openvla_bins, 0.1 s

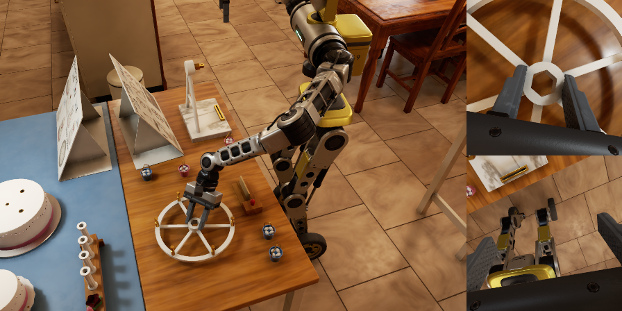R -35 -542 1457, -1 71 70, -14 -69 71, 110. L -122 215 1228, -28 94 21, -87 -34 35, 38. Base. Camera 1069, 1 -71 -70

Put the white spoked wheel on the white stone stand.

128 128 128 128 128 128 255 137 114 121 123 120 115 0 128 128 128
